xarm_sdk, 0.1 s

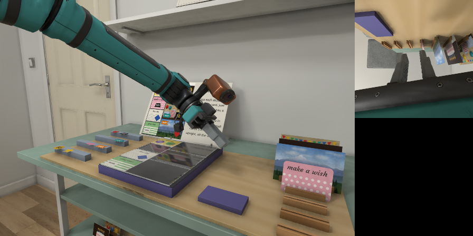R 564 -439 113, -31 -71 -63, 95 -26 -18, 24. Camera -8 -464 288, 95 26 -19, 26 -97 0
arm.set_servo_cartesian([563.9, -439.3, 113.0, -164.0, 49.1, 87.1])
arm.set_gripper_position(183)

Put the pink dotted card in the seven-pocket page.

arm.set_servo_cartesian([565.2, -516.2, 107.4, -155.5, 58.8, 95.5])
